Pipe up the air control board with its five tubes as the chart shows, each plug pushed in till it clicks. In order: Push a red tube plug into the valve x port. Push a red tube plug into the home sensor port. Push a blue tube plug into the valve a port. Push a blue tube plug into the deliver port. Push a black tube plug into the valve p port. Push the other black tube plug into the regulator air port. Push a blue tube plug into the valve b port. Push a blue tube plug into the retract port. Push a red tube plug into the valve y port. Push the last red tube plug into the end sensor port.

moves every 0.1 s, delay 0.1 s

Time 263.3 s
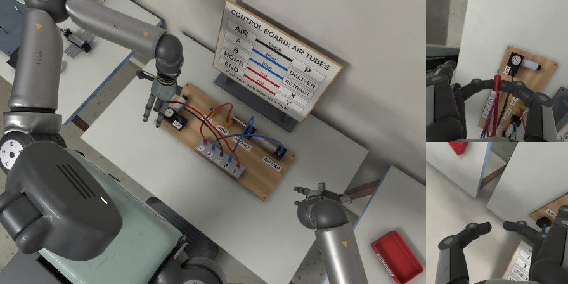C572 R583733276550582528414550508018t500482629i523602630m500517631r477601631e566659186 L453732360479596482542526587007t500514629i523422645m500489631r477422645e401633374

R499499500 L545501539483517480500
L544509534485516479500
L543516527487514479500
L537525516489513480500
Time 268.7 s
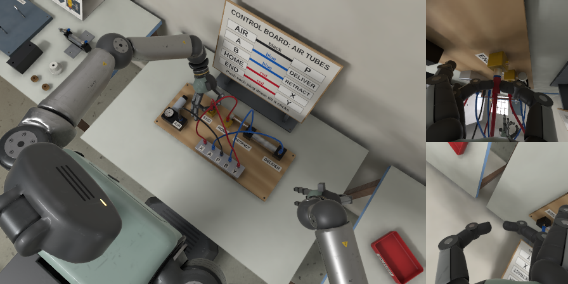C572 R583733275550582528414550508018t500482629i523602630m500517631r477601631e566659187 L491778370523575437592505540007t500513627i523422645m500488630r477423645e424677370

L496500498
L496498498
hold
hold
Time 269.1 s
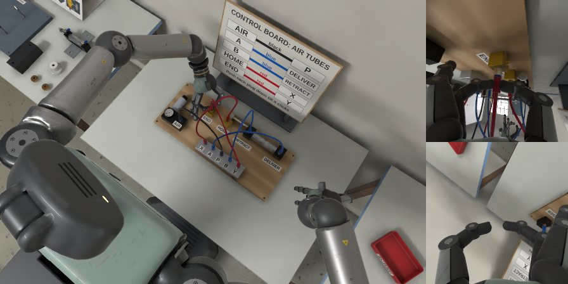C572 R583733276550582528414550508018t500482629i523602630m500517631r477601631e566659187 L491777370522575437591506540006t500513628i523422645m500489630r477423645e423676371

hold
hold
L498499499500500500500
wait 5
L498499499
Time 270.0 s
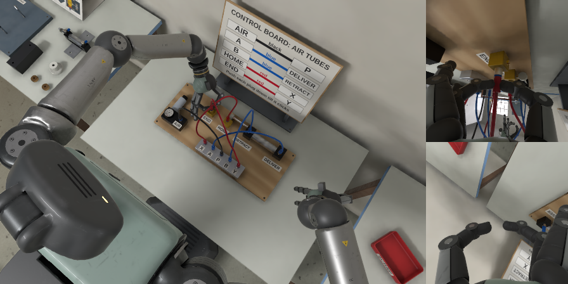C572 R583733276550582528414550508018t500482629i523602630m500517631r477601631e566659186 L491777370522575437591506540006t500513628i523422645m500489630r477423645e423676371

hold
Lm500521486
Lt500494496m500511494
Lt500501500m500501500
Lm500499500
Lt500501500
Lt500501500m500499499
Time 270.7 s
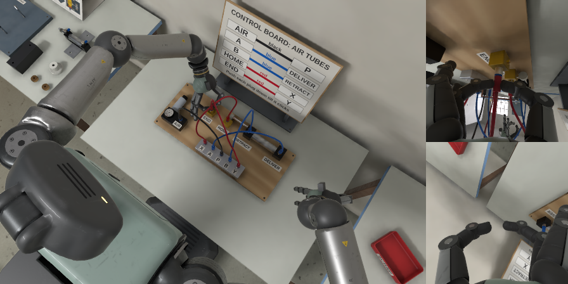C572 R583733276550582528414550508018t500482629i523602630m500517631r477601631e566659186 L491777370522575437591506540010t500515628i523422645m500487631r477423645e423676371

Lt500502500m500499499
Lt500504500m500496499
Lt500505500m500496500
Lt500503500i500496498r500495498
Lt500501501i500487493r500485492
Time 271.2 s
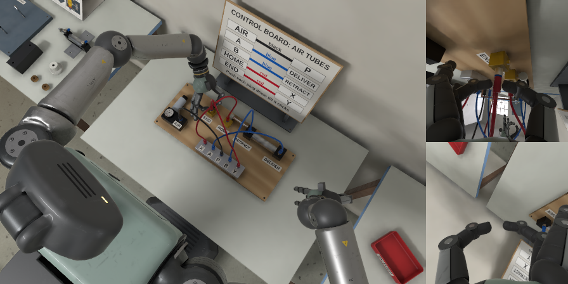C572 R583733276550582528414550508018t500482629i523602630m500517631r477601631e566659186 L491777370522575437591506540017t500519628i523421645m500484630r477422645e423676371

Li500486492r500483491
Lt500499501i500486492r500484490
Li500488492r500488491
Li500490492r500494495
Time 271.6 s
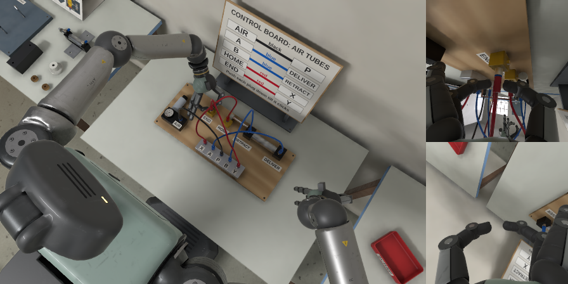C572 R583733276550582528414550508018t500482629i523602630m500517631r477601631e566659186 L491777370522575437591506540017t500518629i523404635m500483630r477403634e423676371

Lt500501500r500494494
Rt500496500m500503500 L498497501t500504500i500496496m500496500r500496496
Rt500493500m500507500 L497493503t500507500m500492500r500496496
Rt500489501m500510499 L493486507t500511501i500496496m500490500r500498498
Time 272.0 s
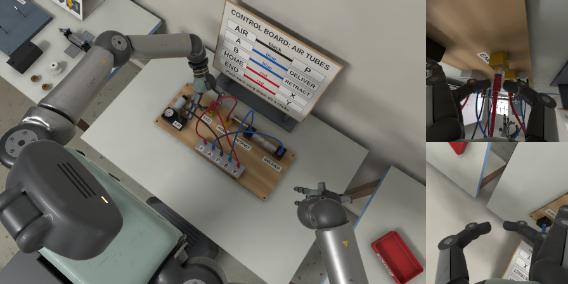C572 R583733276550582528414550508023t500479629i523602630m500520631r477601631e566659186 L490776371522575437591506540023t500521629i523402633m500480630r477402633e423676371

Rt500488501m500511499 L488480511t500512501m500488500r500498498
Rt500490501 L478477515502500500500
Rm500505500 L465477516506499501500m500495500r500498498
L454478515513497502500i500493494r500497497e444475515
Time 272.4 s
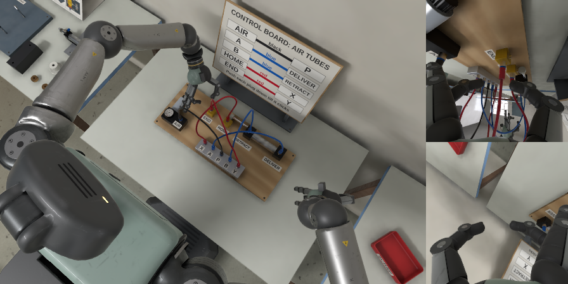C572 R583733276550582528414550508044t500468630i523602630m500530630r477601631e566659186 L482767377522578441591505541044t500532630i523402633m500469631r477404635e413667375

L447479513521496502500e425480511
Rt500500499 L445477513526495503500t500500499i500496496r500495496
L447474513528494503500t500500499
L451470514529494503500r500496496
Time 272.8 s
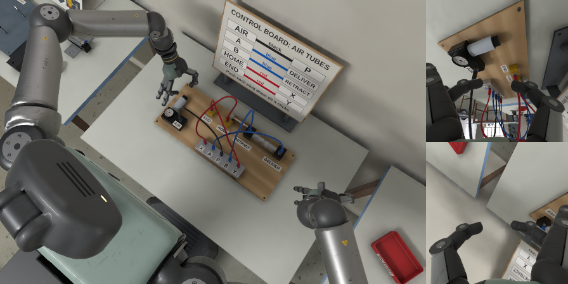C572 R583732276550582528414550508046t500467629i523602630m500531630r477601631e566659186 L459758384523594474587492548046t500533629i523399631m500469631r477402634e379656377

L454468516529494504500i500496497r500496496
L456468516528494504500i500496496r500496496
L455470515528494504500r500493494
L453473515528494504500i500497497
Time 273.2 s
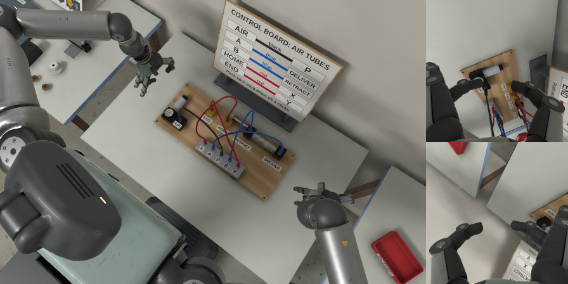C572 R583733276550582528414550508046t500467629i523602630m500531630r477601631e566659187 L437743393518595523583472548046t500533629i523401632m500469631r477400632e356650370

L451476514527494504500i500498498r500496496
L454480512523495503500e467505481
L460483510519496503500
L470487508512497502500
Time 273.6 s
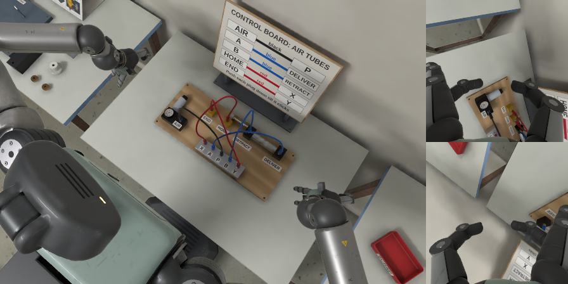C572 R583732276550582528414550508046t500467629i523602630m500531630r477601631e566659187 L418734399513584553582461543046t500533629i523401633m500469631r477398629e340653361

L479491506506499501500i500498498
L488495503
hold
L499499499i500498498
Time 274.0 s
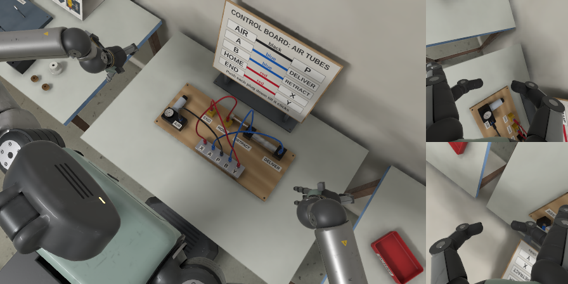C572 R583733276550582528414550508046t500467629i523602630m500531630r477601631e566659187 L414733400512582556582460541046t500533629i523403634m500469631r477397629e334656357

hold
hold
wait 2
R500499498 L500499499
hold
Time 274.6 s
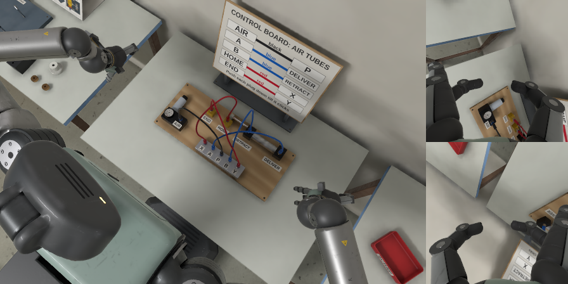C572 R583733276550582528414550508046t500467629i523602630m500531630r477601631e566659186 L414733400512582555582460542046t500533629i523404635m500469631r477397629e334656357

hold
hold
hold
hold
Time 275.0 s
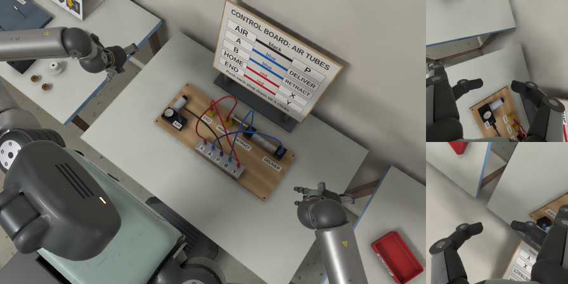C572 R583733276550582528414550508046t500467629i523602630m500531630r477601631e566659186 L414732400512582555582460542046t500533629i523404635m500469631r477397629e334656357

hold
hold
hold
hold
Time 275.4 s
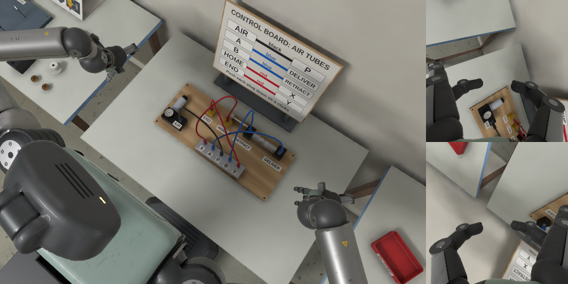C572 R583733276550582528414550508046t500467629i523602630m500531630r477601631e566659186 L414732400512582555582460542046t500533629i523404635m500469631r477397629e334656357

hold
hold
hold
hold
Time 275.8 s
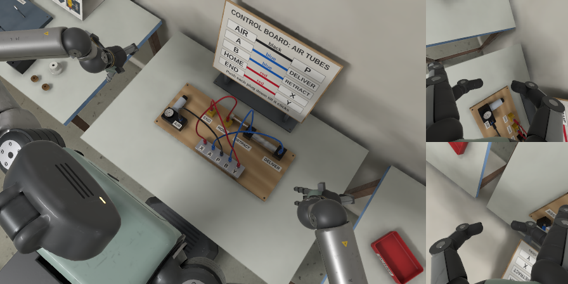C572 R583733276550582528414550508046t500467629i523602630m500531630r477601631e566659186 L414732400512582555582460542046t500533629i523404635m500469631r477397629e334656357

done
